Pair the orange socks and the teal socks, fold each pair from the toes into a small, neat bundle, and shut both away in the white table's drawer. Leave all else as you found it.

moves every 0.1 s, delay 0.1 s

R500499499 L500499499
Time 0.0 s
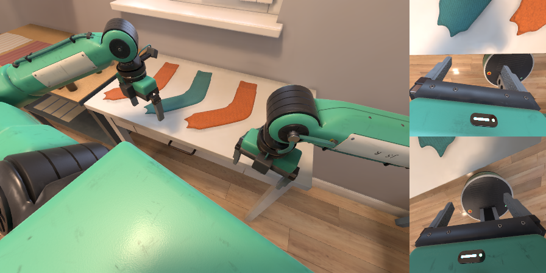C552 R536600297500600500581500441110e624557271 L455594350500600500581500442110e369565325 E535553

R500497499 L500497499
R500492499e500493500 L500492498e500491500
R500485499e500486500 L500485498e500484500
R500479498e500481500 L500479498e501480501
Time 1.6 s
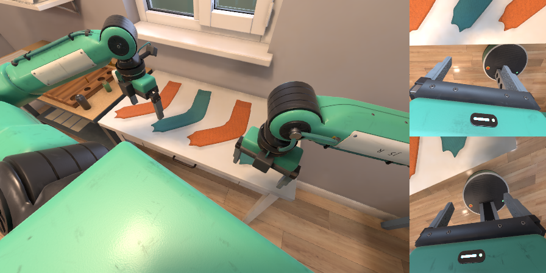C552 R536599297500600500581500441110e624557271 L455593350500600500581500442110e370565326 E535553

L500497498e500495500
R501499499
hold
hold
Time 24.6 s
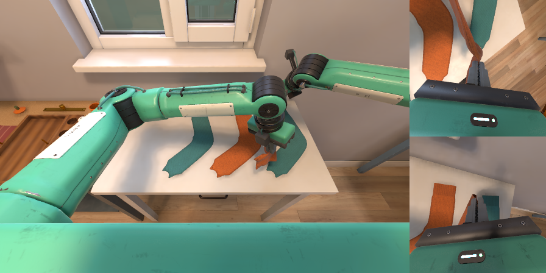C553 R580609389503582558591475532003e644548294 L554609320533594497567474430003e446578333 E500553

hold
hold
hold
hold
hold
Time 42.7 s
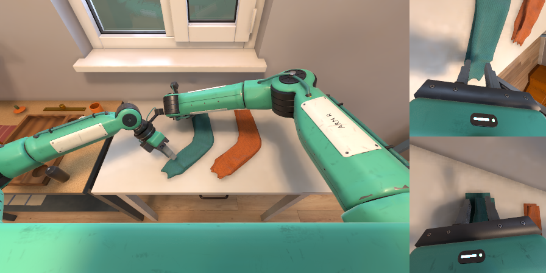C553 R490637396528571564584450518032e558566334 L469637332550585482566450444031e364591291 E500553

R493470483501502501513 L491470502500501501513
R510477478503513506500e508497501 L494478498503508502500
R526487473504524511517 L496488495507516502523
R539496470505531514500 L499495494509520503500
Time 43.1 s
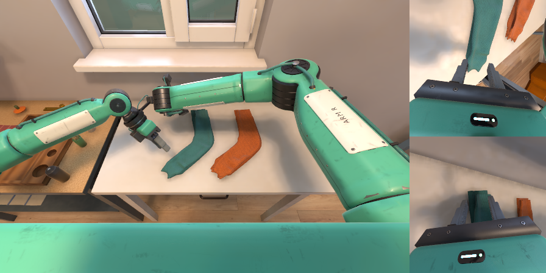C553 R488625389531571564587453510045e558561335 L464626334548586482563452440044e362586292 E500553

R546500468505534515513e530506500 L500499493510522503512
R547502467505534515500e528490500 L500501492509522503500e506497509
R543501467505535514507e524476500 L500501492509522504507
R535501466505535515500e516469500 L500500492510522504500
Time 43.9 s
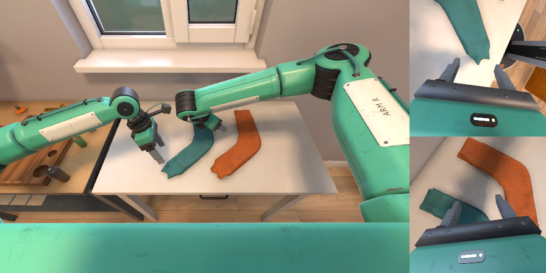C553 R516626361547581534562497421077e577550334 L463627328527595483512479403076e365583297 E500553

R499502466505535515500e506498499 L501501491510522503500
R497502466505534515500e510503498 L501501492509521503500
R497502466505534515500e516512497 L500501493509521504500e503501506
R497501467505534515500 L501500493510521504500
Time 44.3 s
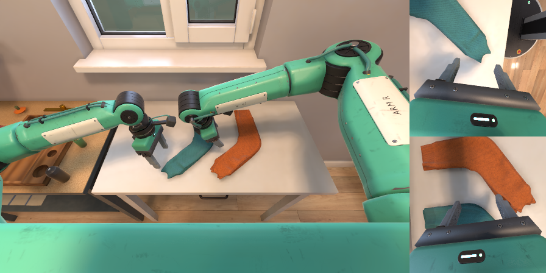C553 R516626346541589518512514402077e582549334 L463627325518598489480493402076e366582300 E500553

R497501467506534515500 L501500492510522503500
R497502466506534515500 L501502491509522503500
R496501466505535516500 L501501492509521503500
R496502466505535516500 L501501493510521503500
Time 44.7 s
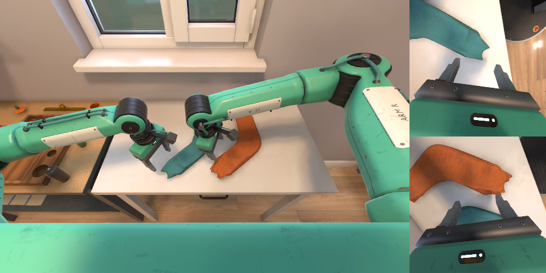C553 R514627332526596509459519411077e590556332 L463628322512599499449505414076e367582301 E500553

R497501469505531514500 L501500493509520503500
R498500481503519508500 L501499495505512502500
hold
R500500499 L500500500
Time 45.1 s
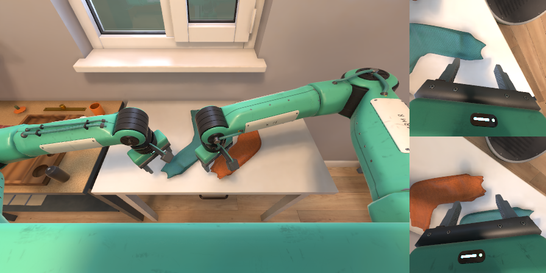C553 R512628320510599508422513438077e597563329 L463628319509599508427512432076e367581301 E500553

L500500500500500500500
hold
hold
hold
R501510498 L503510499
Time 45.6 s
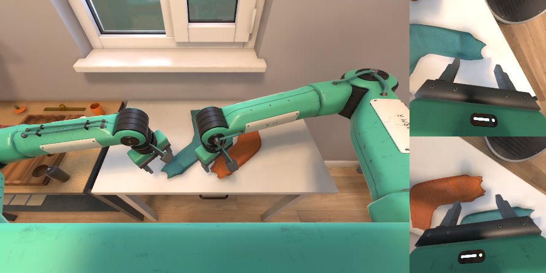C553 R512628320510599507422513439077e597563329 L463628319509599508427512433076e367581301 E500553

R503520498500500501500 L505520500
R504524498 L506524500
R504524498e502513497 L506523500
R503525497e501512498 L506524500
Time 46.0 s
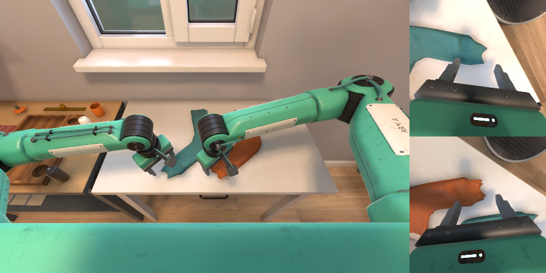C553 R513635319510599507422512439077e598567328 L464636320508599508427512433076e369585301 E500553

R503522497e502511498 L505522500
R502513498 L503513499
R501503499 L502503499
hold
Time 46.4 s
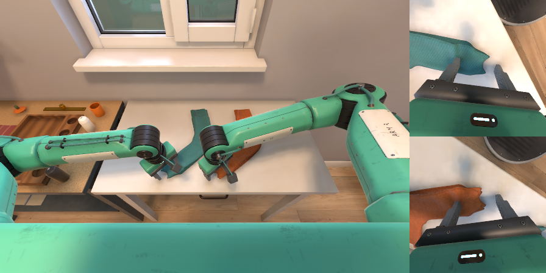C553 R514644319510599507422512439077e598572327 L466645320508599508427512432076e371590300 E500553

L500499499
R501499500500501501500
hold
R500500499
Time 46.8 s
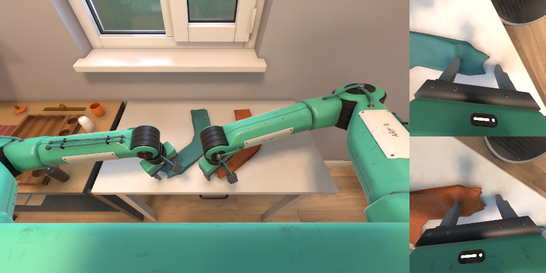C553 R514644319509599507421512439077e599572327 L466645320508599508427512432076e371590301 E500553

R500501498 L500501499
R500502499 L500502499
R500502499 L501502499
R501502499 L501502499
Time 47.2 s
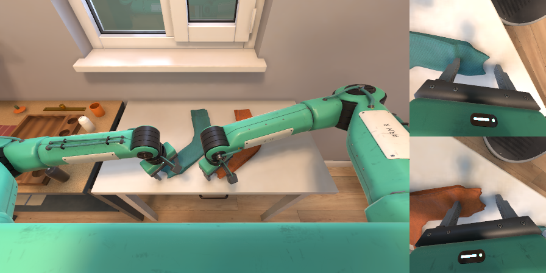C553 R514645319509599507421511439077e599572327 L466645320508599508427512432076e371590300 E500553

R501502499 L500502499
R500502499 L500502499
hold
hold
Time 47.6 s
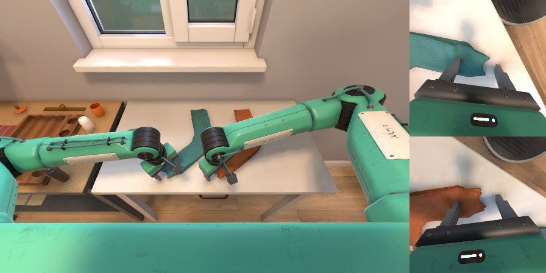C553 R514646319509599507421511439076e598573327 L466646320508599508427512432076e371590300 E500553

hold
R502502500501500499487 L502502501500500499488
R504502502501500498500 L504502503
R506503504501499498477 L506502505501500498475
R508502506 L507502505
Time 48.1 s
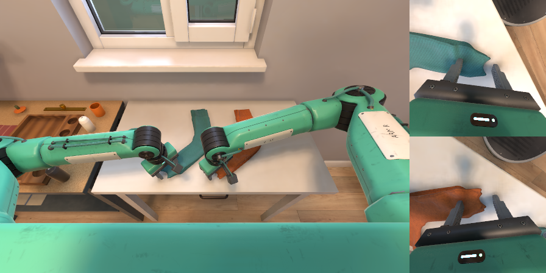C553 R514646319509599507421512439064e599573327 L467646321508599507427511432064e372591301 E500553

R509502506501500499486 L507501505501500499486
R509502506 L508501506
R508502505500501499490 L508501506501500499490
R508502505500501499490 L507501505501500499490
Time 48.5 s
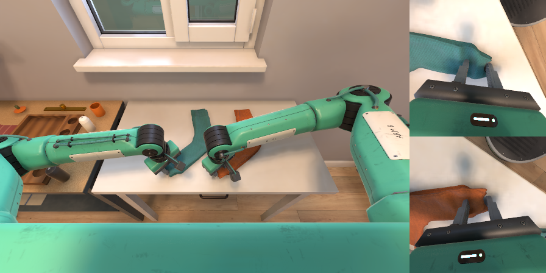C553 R517646321510599508422512439038e601572326 L469647323509599508427512432039e373591303 E500553

R507502505501500499490 L507501504501500500490
R507502505501500499490 L507501504500501500490
R506502504500500500490 L505501504500501499491
R505502503500500500490 L503501503500500499490
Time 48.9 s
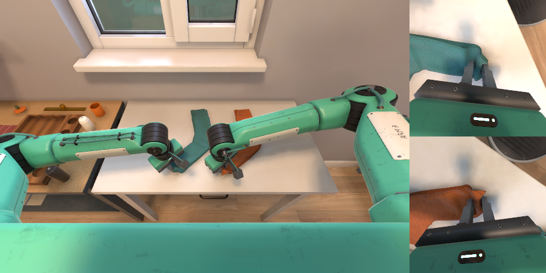C553 R519646323510599508422513439019e604572326 L472647325509599508427512433019e376592305 E500553

R503502501500500500495 L502501501500499500491
L501502499500500500495
R501502499
hold
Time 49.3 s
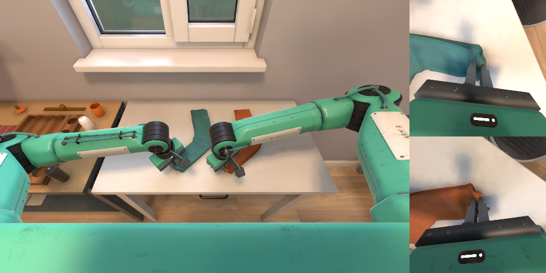C553 R520646324510599508422513439005e605571325 L472647326510599509427513433008e376592305 E500553

L500501499
R501501499500500500490
hold
hold
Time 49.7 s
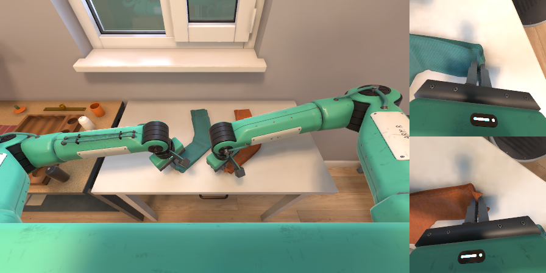C553 R521646324510599508422513439004e605571325 L472647326510599509427513433005e376592305 E500553

R504488506500498500500 L503488506500497501500
R508474514501496499500 L506475513501495500500
R510468517501495499500 L508469516501495500500
R510468518501494499500 L509470517501495500500
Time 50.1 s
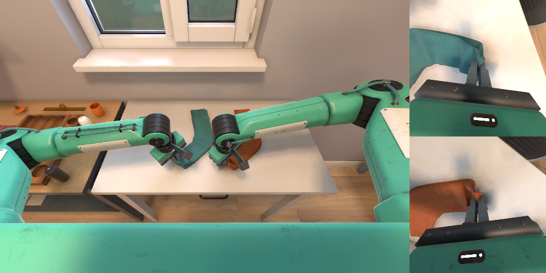C553 R523639328510599509424514436004e607567324 L474640329510599510430514430005e378590307 E500553

R512472521502491499500 L510473520502491500500
R513475524503488499500 L510475523503487499500
R514478526503486499500 L512479525504486499500
R515481528504484499500e514482493 L513482528504485499500
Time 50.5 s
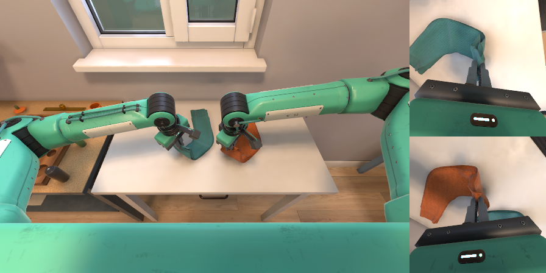C553 R528627338510599513435517426004e612558322 L478628339509599514442517420005e383586313 E500553

R516486529504482498500 L513487529504482499500
R517491530505479498500 L513491529505479499500
R517496530505477498500 L514496530506477498500
R517501530505477498500 L514501530506476498500
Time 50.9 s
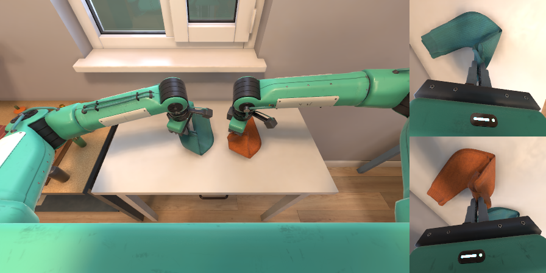C553 R536622351507597522460523411004e619552318 L484624352505597522467523408005e392585319 E500553

R516507530505478499500 L514506529505478499500
R515512529504481499500 L513510528504482499500
R515516528504483498500 L512515528504483499500
R514518527504484499500 L512517526504484498500
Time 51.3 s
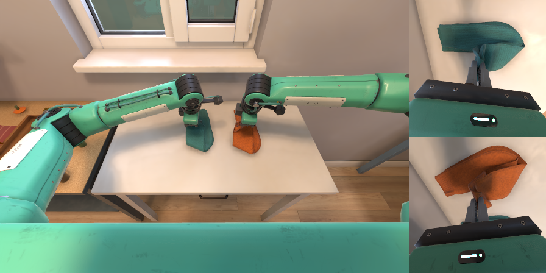C553 R543626365502595530490530405004e625553314 L490627366498596529498529404005e402587323 E500553

R513520525503487499500e504507497 L511519524504488499500
R512524522502491499500e500509500 L510522522503492499500e519506504
R510526520502495500500e498513501 L509525520502494499500
R509526518502496500500 L508524518501496499500
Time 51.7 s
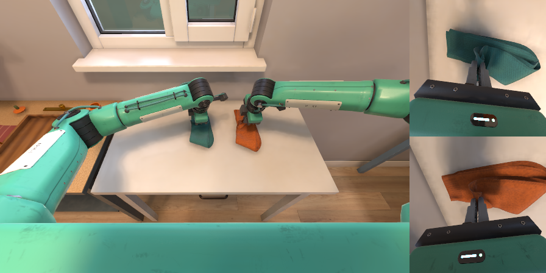C553 R549636376498594533506533406004e627557312 L495637377494594533515533407005e411591325 E500553

R506516510 L505516510
R501504502 L501504503501500500500
hold
R499498499
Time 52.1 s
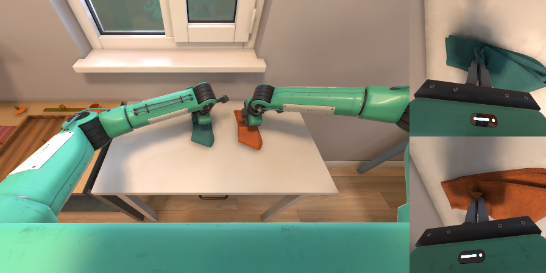C553 R551643380497594534509535407004e626561312 L497643381493594533517534407005e416593325 E500553

hold
hold
R499499499 L498499499
R498499499
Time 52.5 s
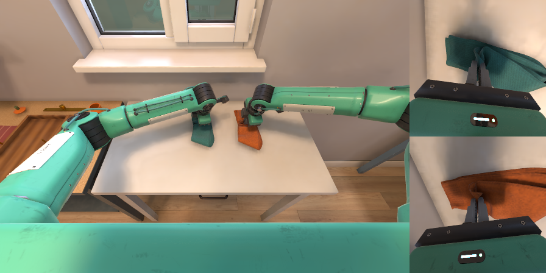C553 R551642380497594534509535407004e626560312 L497643381493594533517534407005e416593325 E500553

hold
hold
hold
R499497504500500500520 L499498503500500500518
R498496508500500500540 L498496508500500500540
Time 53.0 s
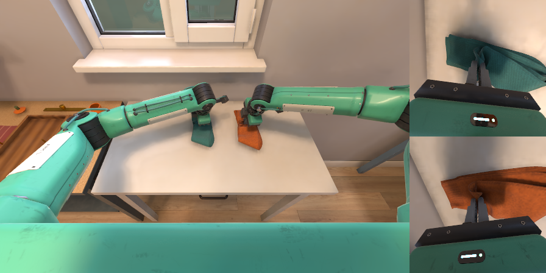C553 R551642380497594534509535407004e626561313 L497643381493594533517534407005e415593325 E500553

R498495510500500500538 L497495510500500500535
R499494510 L497494510
R499491511 L497491511
R498489513 L497488513
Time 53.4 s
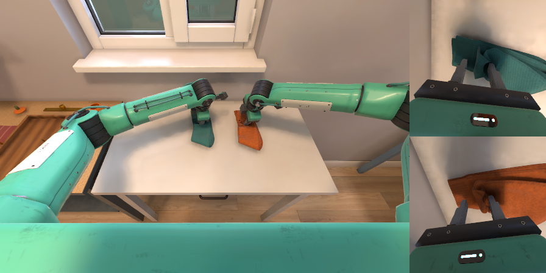C553 R551641384497594534509534406046e624560314 L496641385493594533517533407046e416592326 E500553

R497494516 L496494516
R497501518 L496502517
R498510514 L497510513
R499512507 L498511507
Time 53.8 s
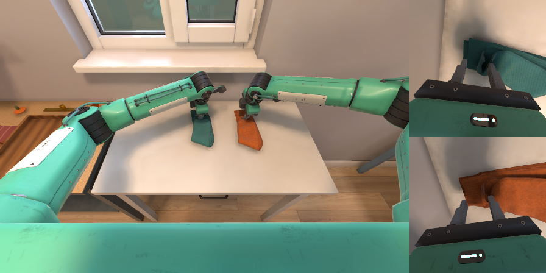C553 R550639392497594534509534406046e621560317 L495639392493594533517533407046e418590327 E500553

R500494497 L500494497
R500472488 L502473488
R501466479e511481493 L502467480e498494503
R502472473499500499510 L502472474500500500510e493492502
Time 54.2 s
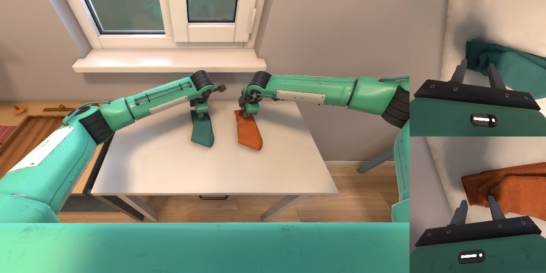C553 R550636391497594534509534407046e621559316 L495637391493594533517534407046e418589327 E500553

R502481464496501499500 L503482466497501499500e492495500
R502489455493503500512 L504490458493503499510e493500498
R502495446492504500500 L506496449491503499500
R502500441491504499510 L506500445492503499510
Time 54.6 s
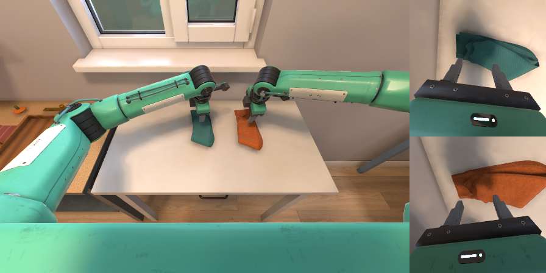C553 R551627376498595530507530405066e628552311 L497628377495596529515529405066e414587327 E500553

R503501438491503499500 L506502442492504498500
R502501442491503499500 L505502446492503498500
R501501464e505498495 L503501467494502499500
R500501488e500497500 L501501489
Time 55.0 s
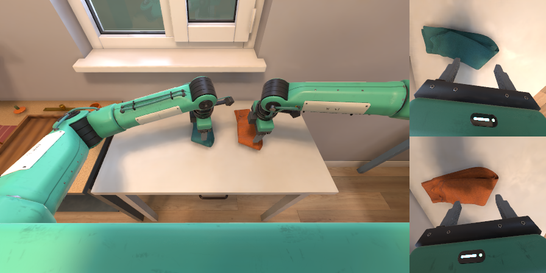C553 R552627351500598518502518402076e634552305 L499628354499598518511518402076e412592325 E500553

Re499501501 L499501498
hold
R499498499499500500500
hold
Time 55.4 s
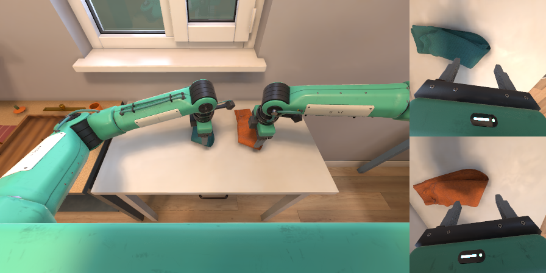C553 R552628348500599516502516401076e635552305 L500628351499599515510515402076e412593324 E500553

hold
hold
hold
R501510498 L500510499500499500500
R502520497 L501520498
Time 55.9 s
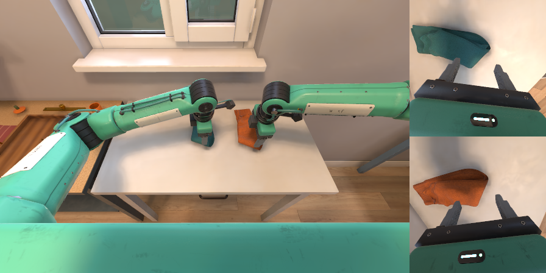C553 R552628348500599515502515401076e635552305 L500628351499599515510515402076e412593325 E500553

R503524497 L502523498500499501500
R503523497501499500500 L501522499
R502523496 L501523498501499500500
R502522496500499500500 L501522498
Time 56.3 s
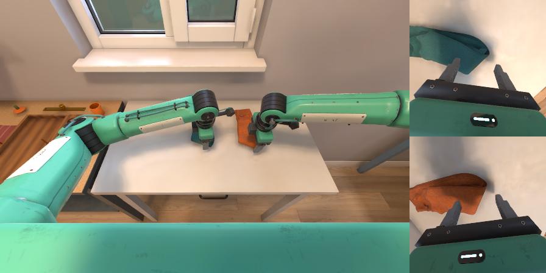C553 R553638347500599516502516401076e635557305 L500638350498599515511515402076e412597323 E500553

R501513497 L501513498
hold
hold
hold
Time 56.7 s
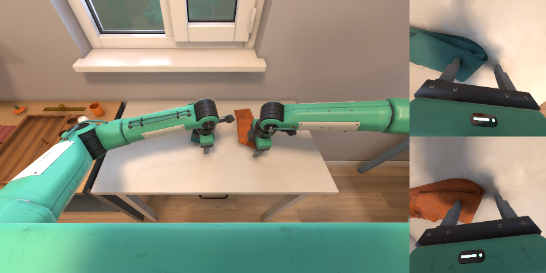C553 R554644346500599515503515401076e635560304 L501644350498599516512516402076e413600321 E500553

hold
hold
L499498500
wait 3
R499500499 L499500499
R499501499 L499501499
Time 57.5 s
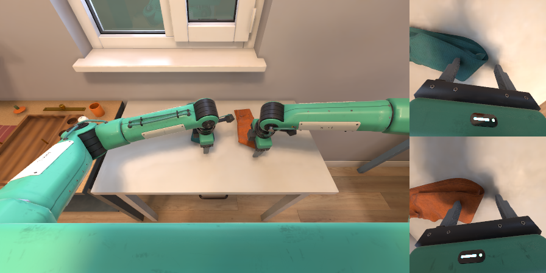C553 R554644346500599516503516401076e635560304 L501644350498599516512516402076e413600321 E500553

R499502499 L499502499
L499502499
R499501500 L500502499
R499502500 L500502499
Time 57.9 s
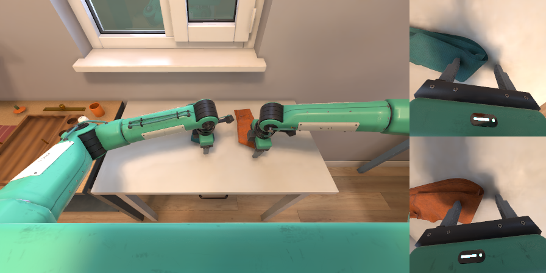C553 R554645346500599515503515401076e635560305 L501645350498599516512516402076e412600321 E500553

L500502499
L499503500
hold
hold
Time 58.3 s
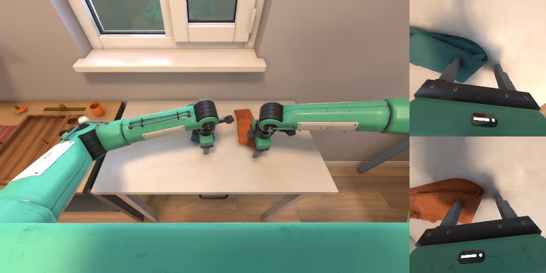C553 R554645346500599515503515401076e635561305 L501646351498599516512516402076e413601321 E500553

R499502501501500500488 L499503501500499500488
R499502504502500500500 L499503504
R499502507502500500483 L499502507501500500475
R499502509 L498502508
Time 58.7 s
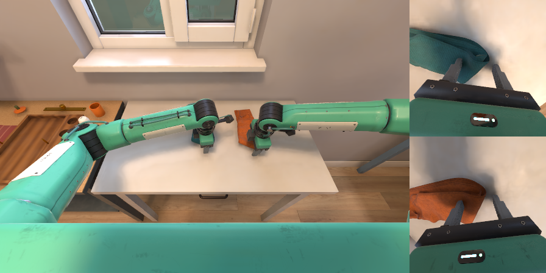C553 R554645347500599515503515401065e634561306 L501646351498599514512515402064e413601322 E500553

R499501508501500500487 L498501507501500500487
R499501508 L498502508
R499501506501500500490 L498501507500500500490
R499502507501500500490 L498502507500500499490
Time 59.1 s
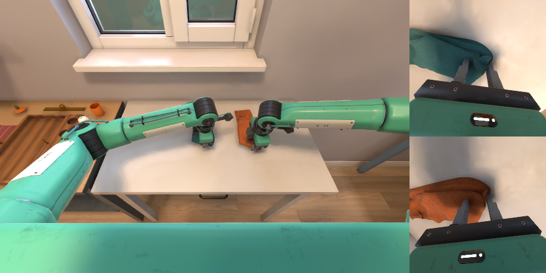C553 R554645350500599516503516401038e634561306 L501646354498599515512515402039e413600322 E500553

R499502506500500500490 L499502506500500499490
R499502506500500500490 L498502506500500500490
R500503504499500500491 L498503505500500500490
R500503503499500500491 L499503502500500500490
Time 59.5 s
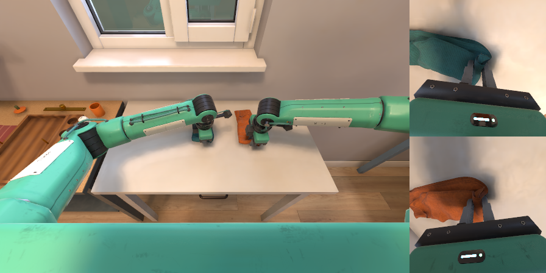C553 R553645354499599517503517402019e633561307 L500646358498599516512516402019e413600322 E500553

R500503501500500500494 L499503501500500500492
R500502500500500500494 L499503500499499500495
hold
L498503499500500501500
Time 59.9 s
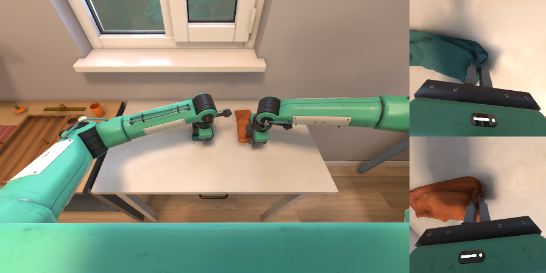C553 R553645355499599517503517402008e633561307 L500646359499599516513516402008e413599322 E500553

R500502499
L499503499
L499503499499500500500
hold
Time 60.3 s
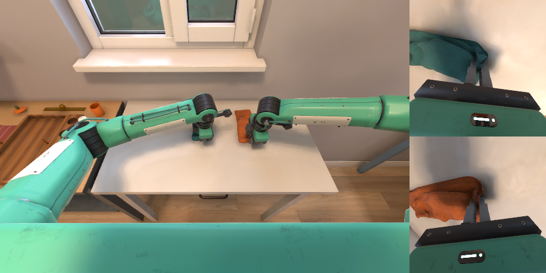C553 R553645355499599517503517402008e633561307 L500646359498599516512516402008e413599322 E500553

hold
hold
R500490505501500500500 L498491504501500500500
R499478511503500500500 L497480509503500501500
R498473515504500500500 L497476513504499501500
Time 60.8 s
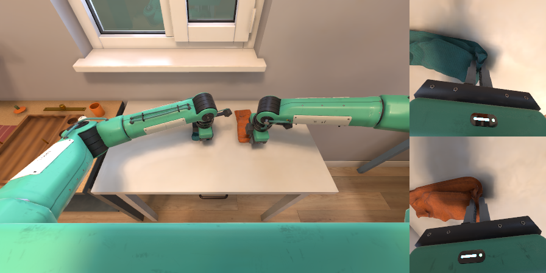C553 R553643355499598518503518402007e633560307 L500644359498599516512517402008e413598323 E500553

R498474516505499500500 L497475514505499500500
R498476520506499500500 L496478517506499501500
R498480524507499500500 L496481521507499501500
R498485526507499500500e495493505 L496487523508499501500
